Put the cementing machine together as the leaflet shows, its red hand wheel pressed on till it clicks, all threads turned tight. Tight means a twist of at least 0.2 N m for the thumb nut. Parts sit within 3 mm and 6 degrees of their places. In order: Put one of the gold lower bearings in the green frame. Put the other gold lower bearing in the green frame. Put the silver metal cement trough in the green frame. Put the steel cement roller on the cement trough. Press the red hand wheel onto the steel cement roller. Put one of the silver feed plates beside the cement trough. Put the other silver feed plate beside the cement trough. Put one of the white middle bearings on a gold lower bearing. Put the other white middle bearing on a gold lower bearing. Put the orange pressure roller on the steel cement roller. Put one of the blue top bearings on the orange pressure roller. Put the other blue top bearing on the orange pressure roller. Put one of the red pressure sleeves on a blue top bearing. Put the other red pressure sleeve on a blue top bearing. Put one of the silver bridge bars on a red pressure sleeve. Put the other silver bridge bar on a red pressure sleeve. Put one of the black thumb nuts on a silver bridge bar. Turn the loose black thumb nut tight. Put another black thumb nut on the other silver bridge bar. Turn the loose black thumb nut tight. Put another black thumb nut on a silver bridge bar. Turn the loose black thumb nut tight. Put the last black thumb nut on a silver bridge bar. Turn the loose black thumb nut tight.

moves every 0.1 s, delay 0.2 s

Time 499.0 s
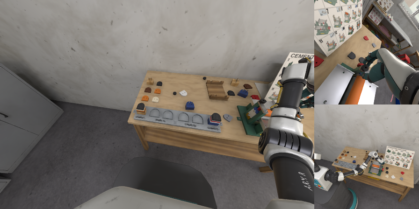C554 R669605326500600500599500484034t514522624i524571626m506570625r490542557l478541551e596588273

Rr500498503
R497497499r500499503l501499504
R490497500l500500502
R484496499499500500500r500500502l500500501
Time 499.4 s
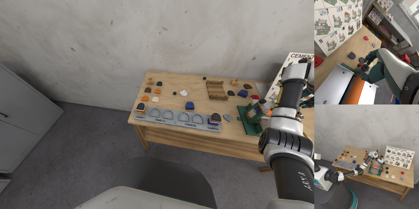C554 R670605326500600500599500484037t514521624i524573625m507573625r490539563l479540558e596588273

R484497492
R487497485r500501502
R488498483i498494500
R487498487i498490499
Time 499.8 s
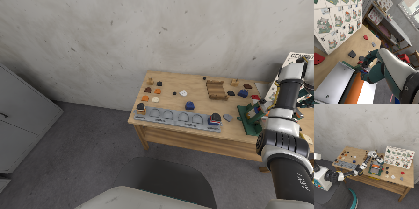C554 R665605325501600500599499484041t514521624i525579626m507574625r490539565l478539559e596592270

R486498498i498488499
R486499508i499489499
R490499518
R495499523i501498500
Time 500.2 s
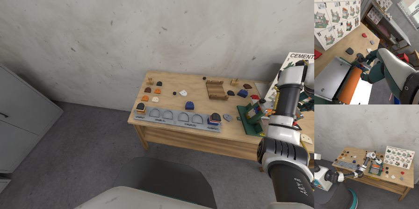C553 R661605322501600500599499484036t514521624i523571625m507573625r490540566l478539559e595595269

R501499525
R507500522i502506501
R512501519i501505501
R515503511i500504500m502509503
